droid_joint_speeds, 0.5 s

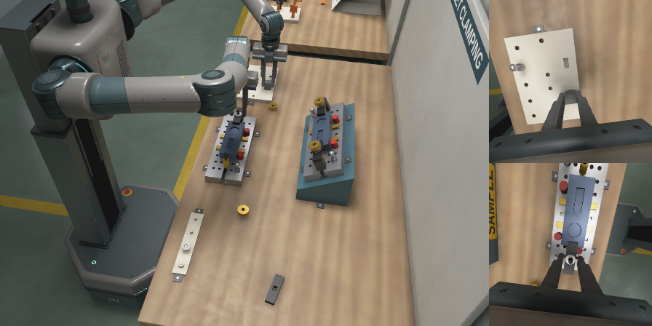R joints 98 2 -102 100 -84 77 7, 496 109 940, 0 0 -100, -100 1 0, 34. L joints 100 57 -113 107 -89 74 -40, 571 361 896, 0 0 -100, 100 1 0, 27. Torso joints 700. Base. Camera 720 -1077 1936, -11 68 -72, 98 17 1

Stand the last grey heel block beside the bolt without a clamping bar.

[0.09, 0.14, 0.07, 0.07, 0.09, 0.07, -0.07, 0.74, 0.07, -0.03, 0.05, 0.05, 0.07, 0.08, 0.06, 0.86, 0.000, 0.000, 0.000, 0.000]
